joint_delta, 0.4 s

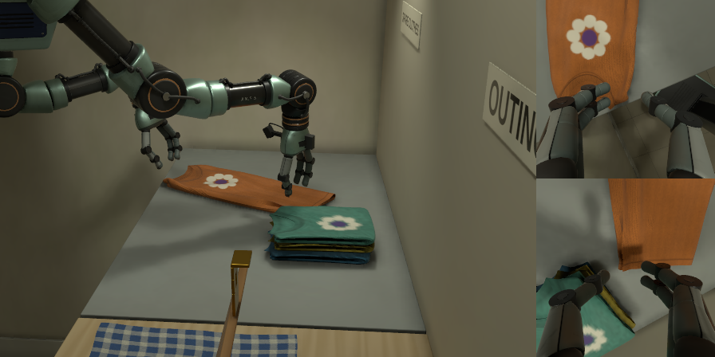R joints 36 -3 55 5 -85 -31, 624 -179 87, 10 13 -99, 84 52 15, 43, tips 0 -31 146, 12 29 147, -12 29 147. L joints -10 -10 112 4 -86 28, 424 143 82, 27 -23 -93, -84 -53 -11, 42, tips 0 30 146, 12 -29 147, -12 -29 147. Torso joints 836. Base. Camera -135 -1508 628, 43 84 -33, 89 -45 2

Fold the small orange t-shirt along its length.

R503501502506495500499t500500500i500500500m500500500 L500500500500500500501t500500500i500500500m500500500 B500500500
